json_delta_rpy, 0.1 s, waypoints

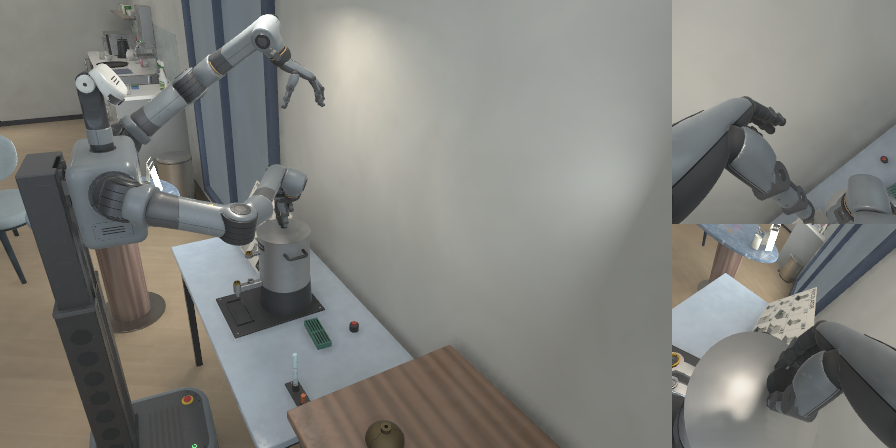R 568 38 350, 0 0 -100, 0 100 0, 27, tips 17 22 124, 25 65 125, 6 64 124, -14 43 56. L 628 -25 781, 0 0 -100, -100 0 0, 96, tips 17 13 122, 29 -106 123, 6 -107 125, -18 -107 121. Base. Camera 174 -1391 1115, 34 82 -46, 93 -38 2

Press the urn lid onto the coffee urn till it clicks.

{"right": {"position": {"x": 0.3, "y": -0.6, "z": -17.8}, "rotation": {"roll": -0.3, "pitch": 0.6, "yaw": 0.0}, "grip": 0.13, "thumb": {"thumb_x": 3.0, "thumb_y": 33.0, "thumb_z": -11.0}, "index": {"index_x": -2.0, "index_y": -19.6, "index_z": -6.9}, "middle": {"middle_x": 0.0, "middle_y": -14.2, "middle_z": -5.9}, "ring": {"ring_x": 0.1, "ring_y": 0.0, "ring_z": -0.1}}, "left": {"position": {"x": 3.4, "y": 0.7, "z": -1.7}, "rotation": {"roll": -0.1, "pitch": 0.1, "yaw": 0.0}}, "base": {"forward": -0.1, "left": 0.0, "turn_left": 0.0}}
